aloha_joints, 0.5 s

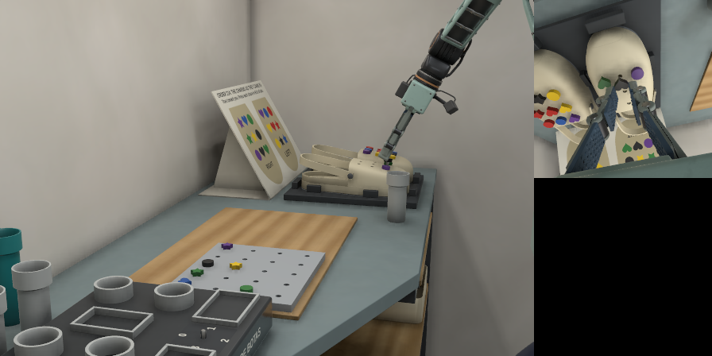R joints 36 17 -22 109 41 47 -83, 414 -359 123, 46 0 -89, 0 100 0, 21. Torso joints 233. Base. Camera 258 1241 401, 27 -94 -21, -96 -28 0
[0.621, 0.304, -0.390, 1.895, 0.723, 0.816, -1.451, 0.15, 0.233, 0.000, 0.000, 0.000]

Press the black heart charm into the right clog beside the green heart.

[0.626, 0.318, -0.383, 1.903, 0.740, 0.800, -1.469, 0.07, 0.233, 0.000, 0.000, 0.000]
